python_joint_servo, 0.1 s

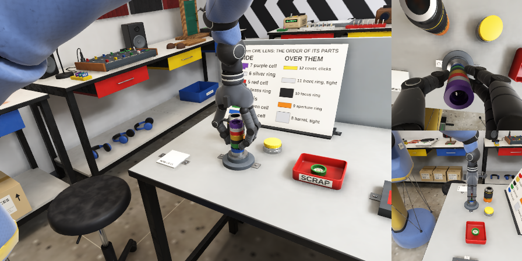R joints -39 124 22 117 -59 14 -119, 629 -499 77, 0 1 -100, -23 -97 0, 29, tips 0 -26 176, 15 26 178, -15 25 178. Torso joints 563. Camera -87 -674 468, 83 35 -43, 33 -93 -12
arm.servo_j([-0.675, 2.162, 0.383, 2.036, -1.034, 0.239, -2.072])
arm.gripper.move(0.029)
arm.move_thumb(0.000, -0.026, 0.176)
arm.move_index(0.015, 0.026, 0.178)
arm.move_middle(-0.015, 0.025, 0.178)
torso.move(0.563)

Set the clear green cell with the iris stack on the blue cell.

arm.servo_j([-0.683, 2.159, 0.380, 2.037, -1.025, 0.229, -2.072])
arm.gripper.move(0.014)
arm.move_thumb(0.000, -0.013, 0.172)
arm.move_index(0.015, 0.016, 0.175)
arm.move_middle(-0.015, 0.015, 0.175)
